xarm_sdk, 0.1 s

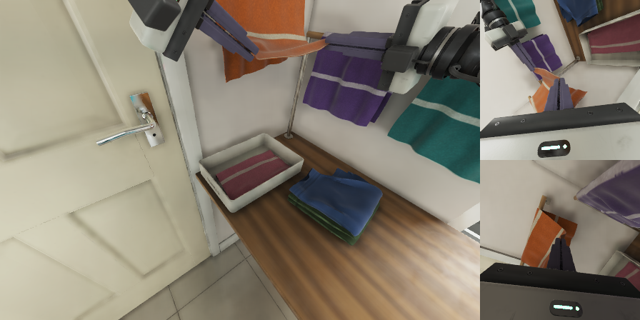R 612 -200 395, 81 58 -5, 12 -24 -96, 2. L 513 -13 399, 63 -58 -52, -9 61 -78, 3. Base. Head 0 42. Camera 153 0 467, 74 0 -67, 0 -100 0
right.set_servo_cartesian([611.7, -199.8, 394.9, -93.0, -15.4, -53.4])
right.set_gripper_position(13)
left.set_servo_cartesian([513.5, -13.5, 399.1, -123.7, 19.6, -145.3])
left.set_gripper_position(17)
base.move(0.0, 0.0, 0.0)
head.move(0.0, 42.0)

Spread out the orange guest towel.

right.set_servo_cartesian([591.7, -203.7, 414.0, -98.2, -14.7, -52.6])
right.set_gripper_position(0)
left.set_servo_cartesian([500.5, -15.6, 417.1, -122.6, 12.9, -148.5])
left.set_gripper_position(0)
base.move(-0.1, 0.0, 0.0)
head.move(-0.1, 42.0)
